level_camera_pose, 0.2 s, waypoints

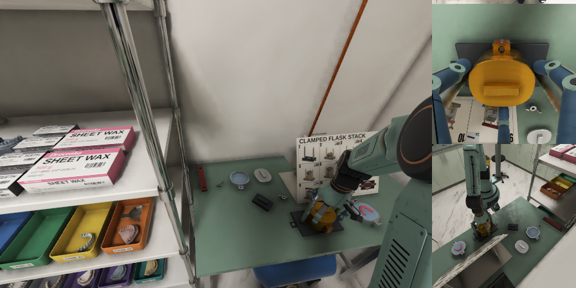R 411 585 346, 0 100 0, -93 0 37, 97, tips 0 -60 147, 47 27 147, -48 27 147. Base. Camera 662, 0 60 80, 100 0 0
R603646336500600500407500537097t500500500i500500500m500500500 B500500500

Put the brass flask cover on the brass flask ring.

R603643336502600502407501537136t500485500i519511500m481511500
